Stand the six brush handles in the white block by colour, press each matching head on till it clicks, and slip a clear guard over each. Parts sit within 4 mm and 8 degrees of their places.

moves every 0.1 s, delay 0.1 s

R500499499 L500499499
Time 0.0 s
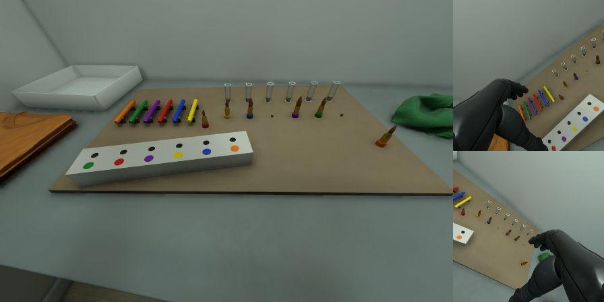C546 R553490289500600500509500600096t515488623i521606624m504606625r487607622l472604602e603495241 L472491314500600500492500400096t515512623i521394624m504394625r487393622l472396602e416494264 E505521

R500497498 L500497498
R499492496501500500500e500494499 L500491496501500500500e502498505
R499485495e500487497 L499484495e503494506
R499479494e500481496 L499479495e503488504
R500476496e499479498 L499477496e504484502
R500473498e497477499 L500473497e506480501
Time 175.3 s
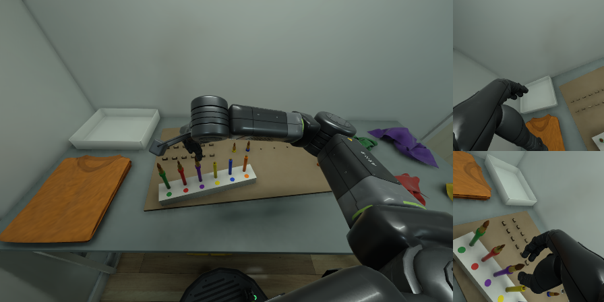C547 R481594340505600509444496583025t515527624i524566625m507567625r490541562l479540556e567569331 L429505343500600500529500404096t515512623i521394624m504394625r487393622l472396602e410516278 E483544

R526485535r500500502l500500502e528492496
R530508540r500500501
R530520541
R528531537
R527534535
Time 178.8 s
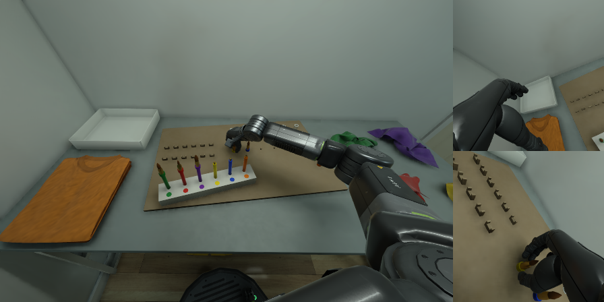C547 R514638386504599509444495583025t515527624i523566626m507567625r490540566l478539560e592586319 L429505343500600500529500404096t515512623i521394624m504394625r487393622l472396602e409516278 E483544

R499500499t500503500i500496500m500497500
Rt500505500i500494500m500495500
Rt500505500i500493500m500495500
R500499499t500505500i500493500m500495500
Rt500505500i500493499m500495500
Rt500505500i500493499m500495500
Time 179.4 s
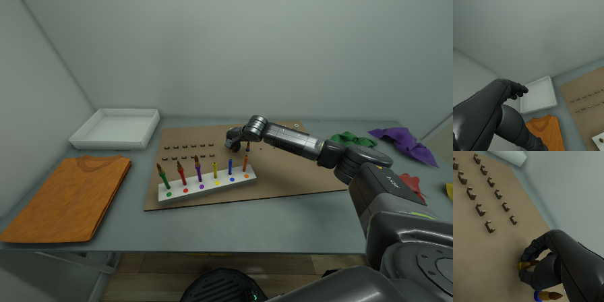C547 R514638386504599509444495583013t515532624i523559626m507561625r490540566l478539560e591586319 L429505343500600500529500404096t515512623i521394624m504394625r487393622l472396602e409516278 E483544

Rt500503500i500494500m500495500
Rt500504499i500499500m500498499
Rt501508497i499498498m499497497r500500498l501500498
Rt501513495i499496497m499495496r500500497
Rt501511496l501500497
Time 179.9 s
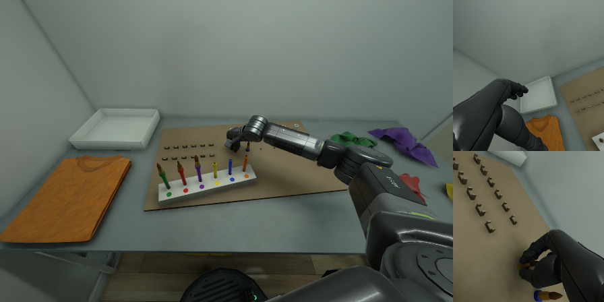C547 R514638386504599509444495583007t515535625i524554626m506558625r490540566l479539559e592586319 L429505343500600500529500404096t515512623i521394624m504394625r487393622l472396602e409516278 E483544

R500497499i499495498m500494498r500500497
R500490499m500493498r500500497l501500497
R499482497
R495471490r500500497l500500498
R491463480t500510497l500500498e504485504
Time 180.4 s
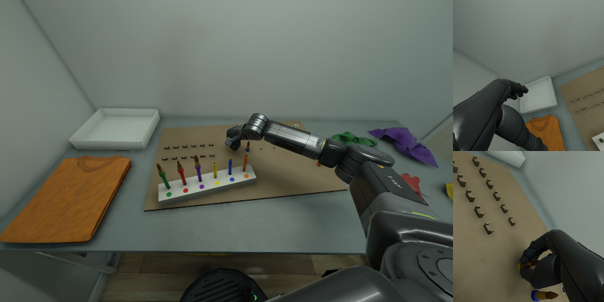C547 R514635386504599509444495583005t516536624i524553625m506558625r490540561l479539555e592585319 L429505343500600500529500404096t515512623i521394624m504394625r487393622l472396602e409516278 E483544

R486458469
R483461460500500499500r500501497l500501498
R480464455
R479466454
R478468453
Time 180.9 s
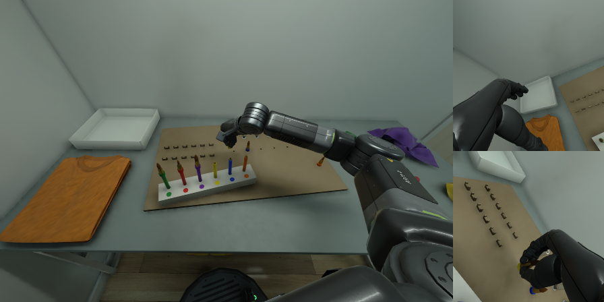C547 R507617371504599510444494583005t516536624i524553625m506558625r490541557l479540552e593579321 L429505343500600500529500404096t515512623i521394624m504394625r487393622l472396602e410516278 E483544

R478469453r500501499l500501499
R479473454
R481477458e479491511
R485486467t499510497r499502499
R491495479
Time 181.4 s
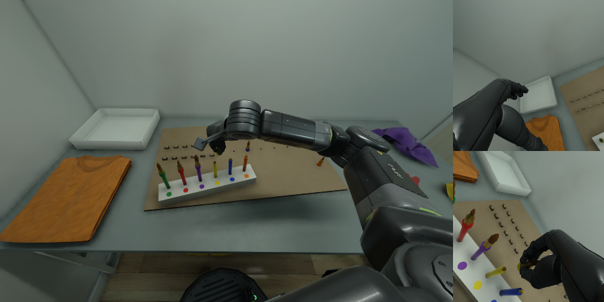C547 R497603348504599510444494583005t516536624i524553625m506558625r490542556l478541551e585576325 L429505343500600500529499404096t515512623i521394624m504394625r487393622l472396602e410516278 E483544

R496500489
R499500496499500500500
R500499499
hold
hold
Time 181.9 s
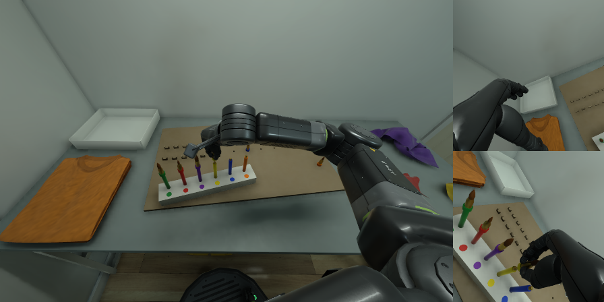C547 R494602343505599509444495583005t515536624i524553625m506558625r490543556l478541551e582575327 L429505343500600500529500404096t515512623i521394624m504394625r487393622l472396602e410516278 E483544

R499500499
R499502499500500499500
R499505499
R499505499500500498500
R499505499
R499505499500500499500
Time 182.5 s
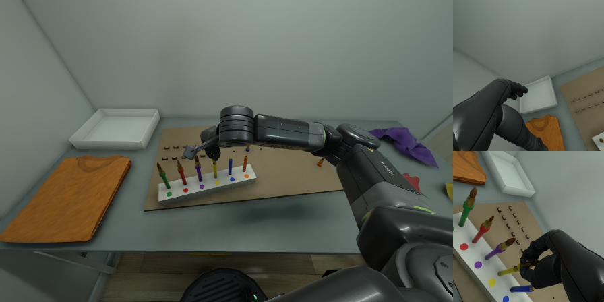C547 R494604343506599508444496583005t515536624i524553625m506558625r490543556l478541551e581576327 L429505343500600500529500404096t515512623i521394624m504394625r487393622l472396602e410516278 E483544

R500506499
R500505499
R501505499
R501505498
R501506498i499497499m500493496
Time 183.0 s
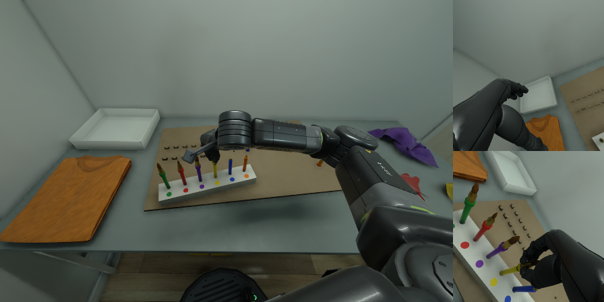C547 R494606343507599509444497583004t515536624i524553625m506558625r490543556l478541551e581577326 L429505343500600500529500404096t515512623i521394624m504394625r487393622l472396602e410516278 E483544

R501507498
R501509498
R501510498
R502511498
R502513498m500495499
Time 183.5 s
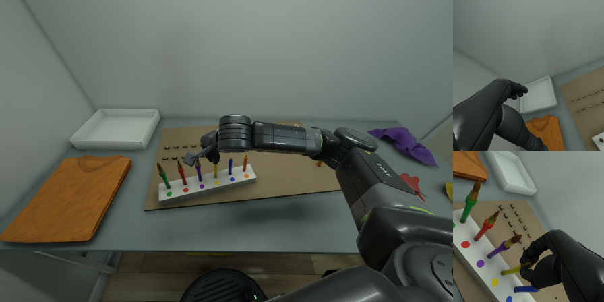C547 R494608343506599509444496583004t515536624i524553625m506557623r490543556l478541551e581579326 L429505343500600500529500404096t515512623i521394624m504394625r487393622l472396602e410516278 E483544

R502514497
R502515497t501511497i499496499m500495500
R503517497
R503517498
R503519497
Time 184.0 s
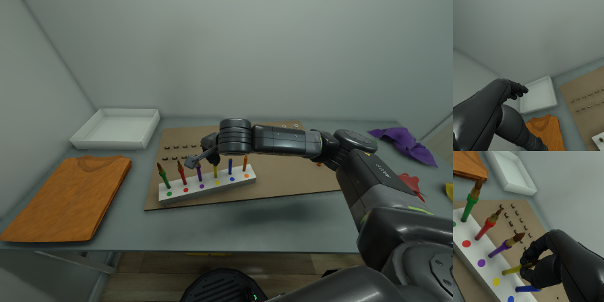C547 R494609343506599510444495583004t515535624i523552625m506557623r490543556l478541551e582580326 L429505343500600500529500404096t515512623i521394624m504394625r487393622l472396602e410516279 E483544

R500500501500500500500
R501499501498500499500
hold
hold
hold
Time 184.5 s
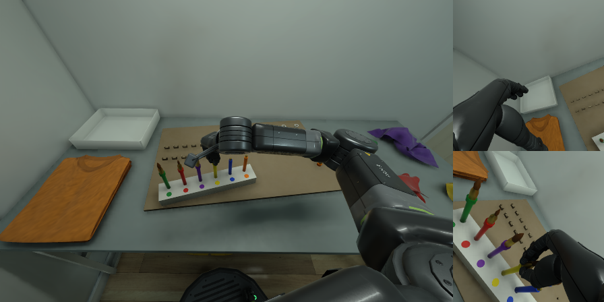C547 R494609343506599509444496583004t516535624i523552625m506558624r490543556l478541551e582579325 L429505343500600499529499404096t515512623i521394624m504394625r487393622l472396602e410516278 E483544

hold
hold
hold
hold
hold
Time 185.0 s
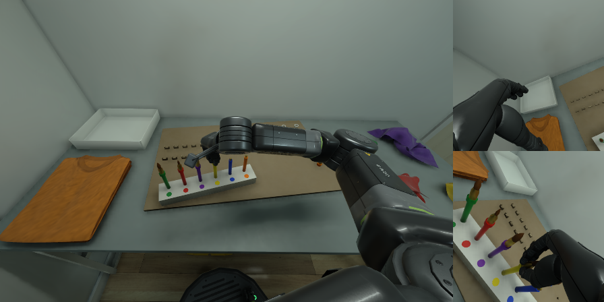C547 R494609343506599509444496583004t516535624i523552625m506558624r490543556l478541551e582579326 L429505343500600500529500404096t515512623i521394624m504394625r487393622l472396602e410516278 E483544

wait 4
R501501499499500499500t499510497
R501500499t500504498i500499499m500497499
Rt500499500i500501500m500501500
hold
Rt500499500i500502500m500502500
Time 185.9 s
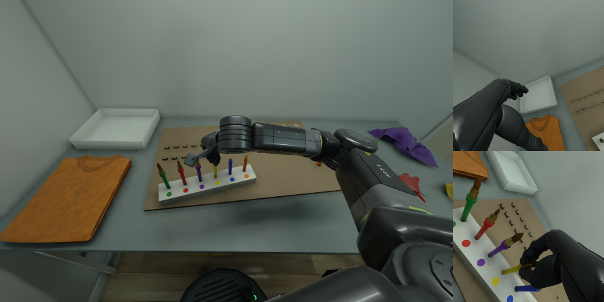C547 R494609343507599509444497583006t516534624i524552624m506557624r490543556l478541551e582579326 L429505343500600500529500404096t515512623i521394624m504394625r487393622l472396602e410516278 E483544

R500498498t500498500i500503500m500503500
R500493499t500496500i500505500m500504500
R500484499t499493500i500514501m500509501r500498504l500500503
R500470500t499495500i500511501m500507501r500499504l500499503
R500457501m500503501r500498507l501498506
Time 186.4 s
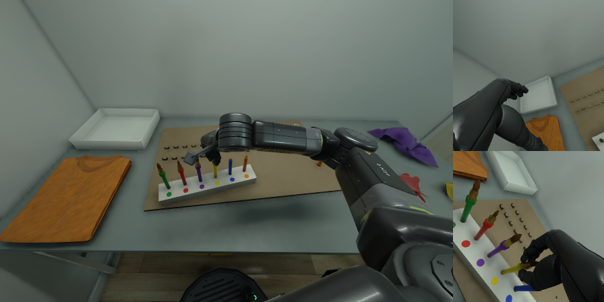C547 R494606343507599508444497583016t516530625i524559625m506563624r490543556l478541552e581578326 L429505343500600500529500404096t515512623i521394624m504394625r487393622l472396602e410516278 E483544

R505449506r500500504l500499503
R511450513r500500503l500500503
R521467525r500500502l500500502
R529488534500501500500r500500502e527492491
R532509537500504500500r500500502
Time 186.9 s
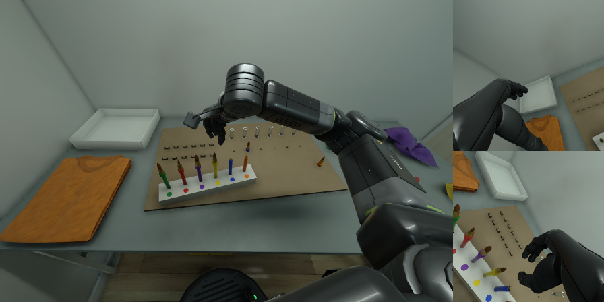C547 R498585348507599508444497583025t515527625i524566625m506566625r490541563l478540557e582568328 L429505343500600500529500404096t515512623i521394624m504394625r487393622l472396602e410516278 E483544

R531521537500507500500l501500501
R529530535501509500500r500499501
R528533534501510501500
R528536533501511501500r500499501l500499501
R528537533501511501500
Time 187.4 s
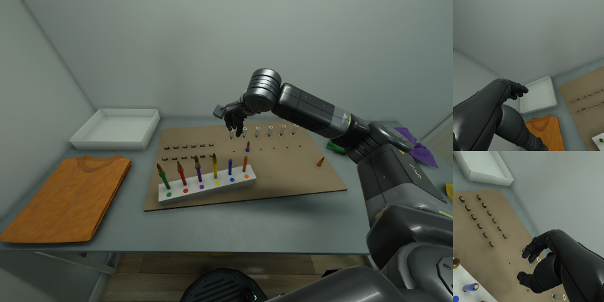C547 R513596367507599508454497589025t515527625i524566625m506566625r490540565l479540559e594572322 L429505343500600500529500404096t515512623i521394624m504394625r487393622l472396602e409516278 E483544

R526536531501509500500
R525534529501508500500
R523534527
R521532524e506507494
R515525517e504504496
